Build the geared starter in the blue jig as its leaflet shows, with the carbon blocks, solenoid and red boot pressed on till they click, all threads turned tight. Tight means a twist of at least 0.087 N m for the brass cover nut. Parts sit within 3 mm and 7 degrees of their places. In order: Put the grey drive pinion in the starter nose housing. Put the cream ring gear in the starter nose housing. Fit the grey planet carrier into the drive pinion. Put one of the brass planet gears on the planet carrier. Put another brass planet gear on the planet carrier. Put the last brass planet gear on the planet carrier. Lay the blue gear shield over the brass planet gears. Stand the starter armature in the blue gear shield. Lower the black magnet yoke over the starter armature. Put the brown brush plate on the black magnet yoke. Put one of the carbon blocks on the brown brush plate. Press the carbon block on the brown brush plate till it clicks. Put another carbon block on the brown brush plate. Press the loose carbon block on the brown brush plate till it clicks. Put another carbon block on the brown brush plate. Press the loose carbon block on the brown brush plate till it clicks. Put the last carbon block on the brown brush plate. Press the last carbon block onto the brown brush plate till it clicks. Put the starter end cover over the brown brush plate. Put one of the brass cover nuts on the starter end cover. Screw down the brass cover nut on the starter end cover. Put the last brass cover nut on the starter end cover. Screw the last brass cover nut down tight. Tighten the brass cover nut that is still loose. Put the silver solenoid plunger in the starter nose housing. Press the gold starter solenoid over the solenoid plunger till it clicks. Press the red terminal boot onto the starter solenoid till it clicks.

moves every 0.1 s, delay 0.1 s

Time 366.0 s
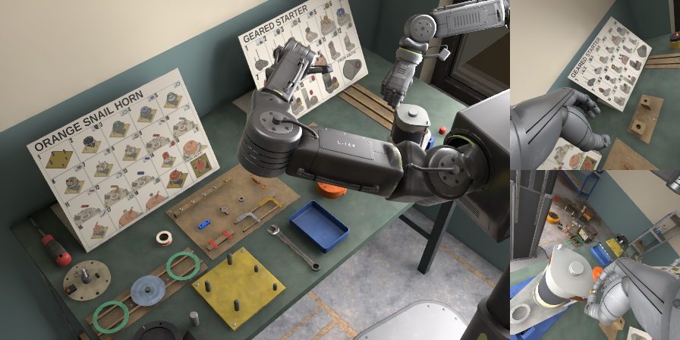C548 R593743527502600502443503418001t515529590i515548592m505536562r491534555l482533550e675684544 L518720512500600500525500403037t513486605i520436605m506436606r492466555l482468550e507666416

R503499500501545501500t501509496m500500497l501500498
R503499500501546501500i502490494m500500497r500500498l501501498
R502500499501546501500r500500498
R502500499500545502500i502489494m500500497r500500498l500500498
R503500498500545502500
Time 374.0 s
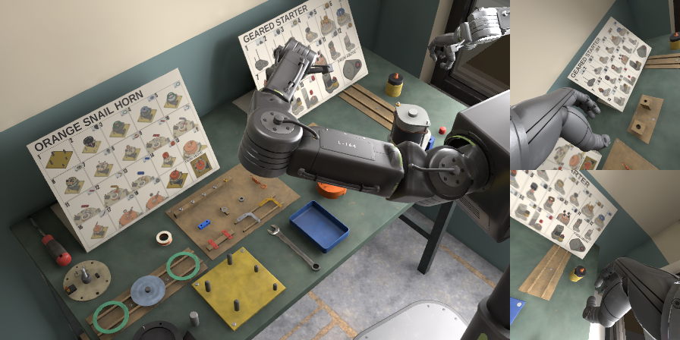C548 R628738565500600500458500591010t514524591i515555591m506536563r492534555l482533550e711674533 L519720512500600500525500403037t513486605i520436605m506436606r492466555l482468550e507666416

R545506547500512500500
R540519542501511500500
R532535533501509500500
R520550520501506500500
R510555510
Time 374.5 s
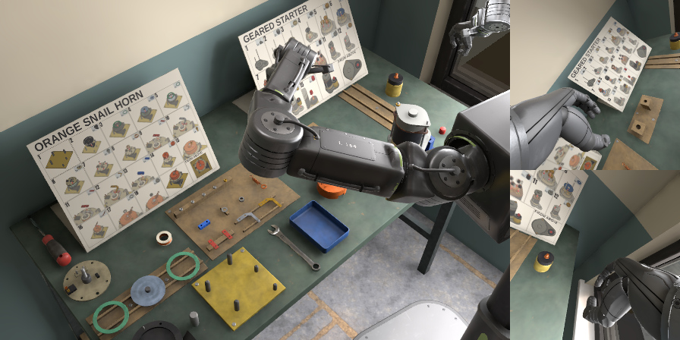C548 R647745586500600499475500597010t514524591i515556591m506536563r492534555l482533550e717681529 L519720512500600500525500403037t513486605i520436605m506436606r492466555l482468550e507666416

R503550502
R500537499
R499520498
R499508498
R500502498500500500500
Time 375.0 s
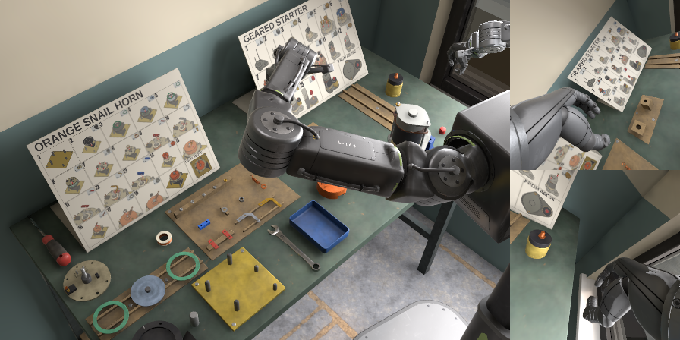C548 R648762587500600500477500597010t514524591i515556591m506536563r492534555l482533550e714686532 L519720512500600500525500403037t513486605i520436605m506436606r492466555l482468550e507666416

hold
R500499499
hold
B494499503
B483498510
B469497518
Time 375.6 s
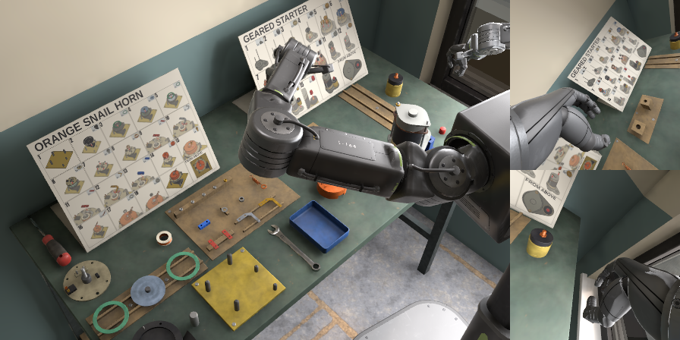C548 R648763587500600499476501597010t514524591i515556591m506536563r492534555l482533550e714686531 L519721511500600500525500403037t513486605i520436605m506436606r492466555l482468550e508666415

B456495525
B447494530
B442493533
B440493534
B443493533
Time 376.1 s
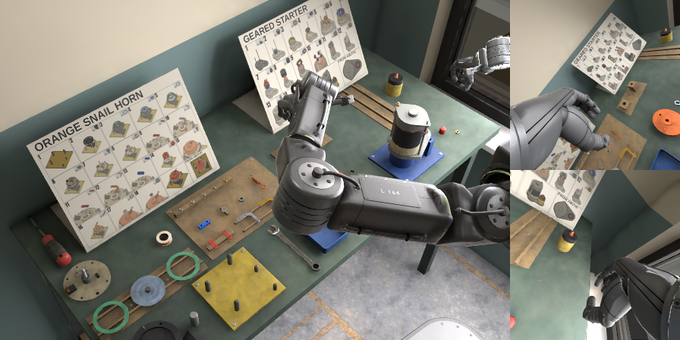C548 R648762565500600500466500594010t514524591i515556591m506536563r492534555l482533550e720686516 L527720475500600500536500407037t513486605i520436605m506436606r492466555l482468550e529666375

B449494530
B458495524
B470497517
B485498509
hold
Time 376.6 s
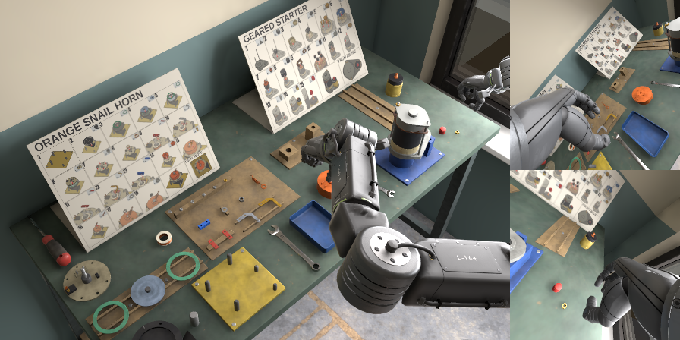C548 R649762547500600500458500591010t514524591i515556591m506536563r492534555l482533550e724686507 L537720447500600500544500410037t513486605i520436605m506436606r492466555l482468550e545666352

hold
hold
hold
hold
hold
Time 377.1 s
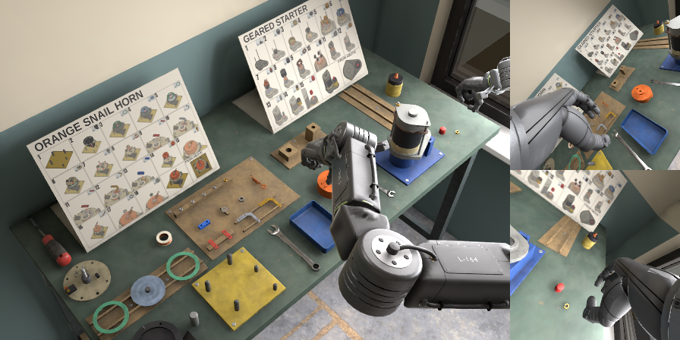C548 R648763548500600500458500591010t514524591i515556591m506536563r492534555l482533550e724686507 L537720448500600500544500410037t513486605i520436605m506436606r492466555l482468550e545666351

hold
hold
R499511500
R500523499
R500539499
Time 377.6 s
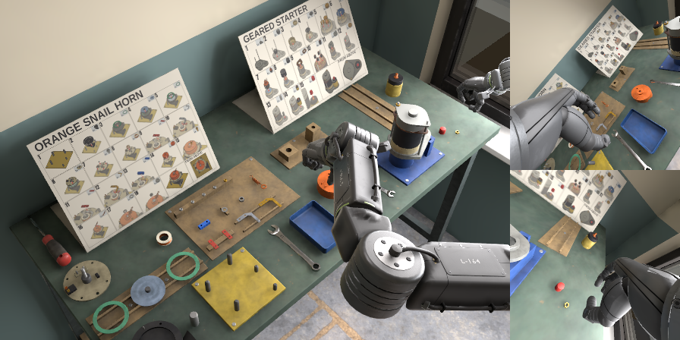C548 R648764548500600500458500591010t514524591i515556591m506536563r492534555l482533550e723687507 L537720448500600500544500410037t513486605i520436605m506436606r492466555l482468550e545666352

R500548499
R500546499
R501537499e483516504
R501522498
R501510498
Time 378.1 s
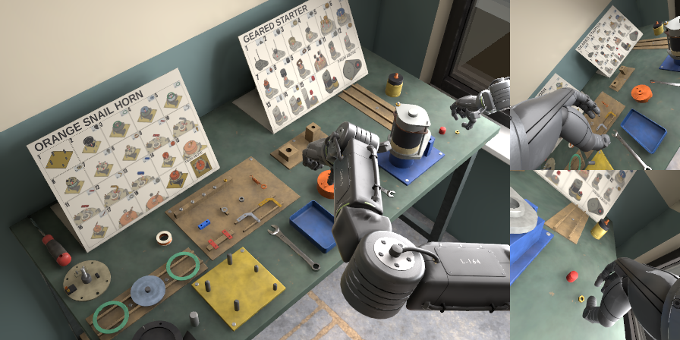C548 R648782548500600500457501591010t514524591i515556591m506536563r492534555l482533550e717694509 L537720448500600500544500410037t513486605i520436605m506436606r492466555l482468550e545666352

hold
hold
hold
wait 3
R500498499
hold
